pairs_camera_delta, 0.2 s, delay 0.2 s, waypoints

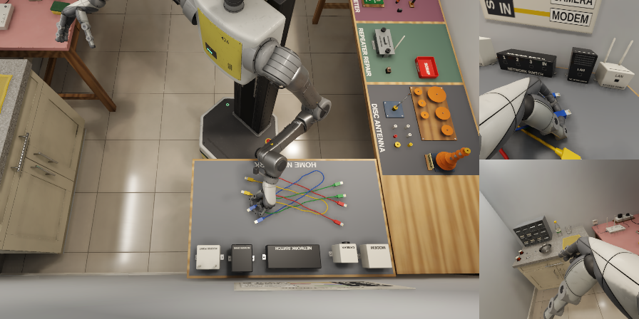R -570 -412 1024, -17 92 34, -96 -24 15, 104, tips 9 -10 133, 25 112 135, 7 113 135, -11 113 131. L 55 209 1274, -61 51 61, -41 -86 30, 1, tips 18 -39 122, 19 -64 124, 7 -47 74, -11 -44 65. Base. Camera 1277, 2 -33 -94

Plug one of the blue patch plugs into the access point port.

R: position x=+0 y=+1 z=+0 rotation rx=+0.0 ry=-0.1 rz=+0.0 | L: position x=-5 y=-5 z=-14 grip=-1 thumb thumb_x=+1 thumb_y=-13 thumb_z=-5 index index_x=+2 index_y=+12 index_z=-6 middle middle_x=+0 middle_y=+0 middle_z=-5 ring ring_x=+0 ring_y=-1 ring_z=-4 | base forward=+0 left=+0 turn_left=-0.1
